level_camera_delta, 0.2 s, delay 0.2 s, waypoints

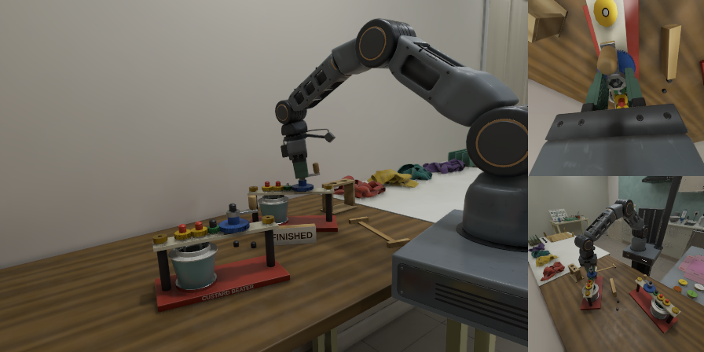R 103 195 1009, 13 99 -2, -12 0 -99, 28. Base. Camera 365, -1 19 98, 100 6 0

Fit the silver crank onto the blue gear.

R503506500502500514488 B499500500
